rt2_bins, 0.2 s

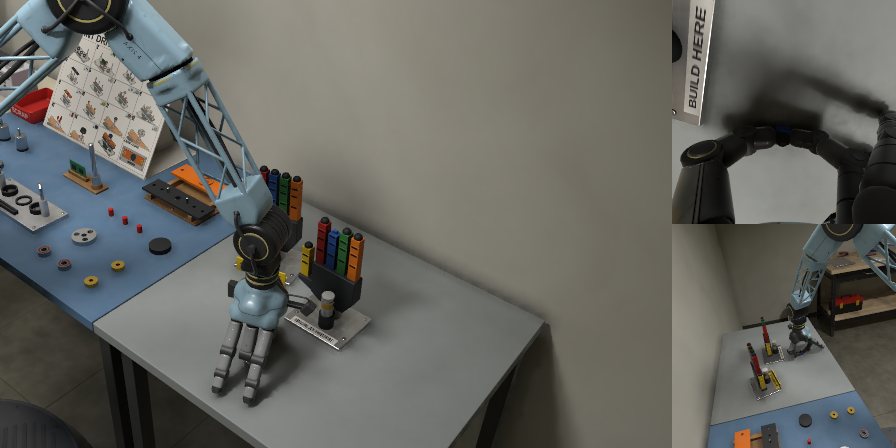R 646 -206 4, -1 -2 -100, -61 -80 2, 12, tips 0 -21 157, 30 121 160, 0 15 159, -30 122 160. Base. Camera 399 -1164 1022, 30 76 -58, 94 -32 7

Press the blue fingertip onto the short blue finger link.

0 130 129 141 126 129 139 255 128 131 127 128 124 130 128 125 127 128 124 131 128 128 128
